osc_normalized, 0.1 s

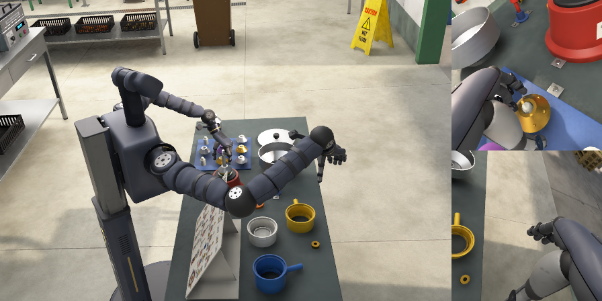R 537 -480 364, 0 0 -100, 87 50 0, 96, tips 15 -12 123, 21 106 124, 4 106 125, -13 107 122, -28 104 102. L 489 222 24, -22 -13 -97, -48 88 -1, 47, tips 15 -4 125, 15 -89 126, 6 -44 74, -9 -40 66, -21 -39 60. Base. Camera -337 -1480 1336, 37 74 -55, 87 -49 -7

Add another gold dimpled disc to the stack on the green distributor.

[0.000, 0.000, 0.000, 0.000, 0.000, 0.000, -1.00, 0.000, 0.000, 0.000, 0.000, 0.000, 0.000, 0.000, 0.000, 0.000, 0.000, 0.000, 0.000, 0.000, 0.000, 0.000, 0.001, -0.001, 0.004, -0.001, 0.001, 0.007, 0.13, 0.000, -0.012, 0.000, 0.000, 0.013, 0.000, 0.000, 0.000, 0.000, 0.000, 0.000, 0.000, 0.000, 0.000, 0.000, 0.000, 0.000, 0.000]
